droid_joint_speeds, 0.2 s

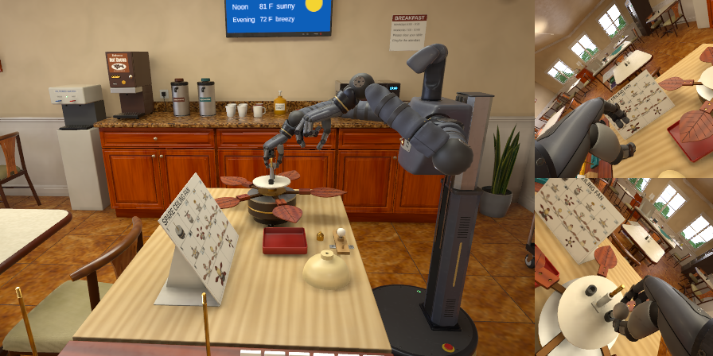R joints 93 24 -94 82 65 -58 47, 663 -36 985, 5 2 -100, 94 34 5, 15, tips 15 26 124, 16 67 126, 6 45 62, -10 43 56, -22 42 51. L joints 90 75 -56 112 75 -83 34, 520 371 1174, 18 0 -98, -98 0 -18, 35, tips 14 -22 125, 24 -72 125, 6 -72 125, -10 -40 66, -21 -39 59. Torso joints 671. Base. Camera 573 1484 1437, 7 -95 -32, -100 -7 -1

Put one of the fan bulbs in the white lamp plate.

[-0.02, -0.01, -0.01, 0.00, -0.02, 0.01, 0.01, 1.00, 0.000, 0.000, 0.000, 0.000, 0.000, 0.000, 0.000, 0.000, 0.000, 0.000, 0.000, 0.000, 0.000, 0.000, 0.000, 0.00, 0.00, 0.00, 0.00, 0.00, 0.00, 0.00, 0.64, 0.000, 0.000, 0.000, 0.000, 0.000, 0.000, 0.000, 0.000, 0.000, 0.000, 0.000, 0.000, 0.000, 0.000, 0.000, 0.000, 0.000, 0.000, 0.00]
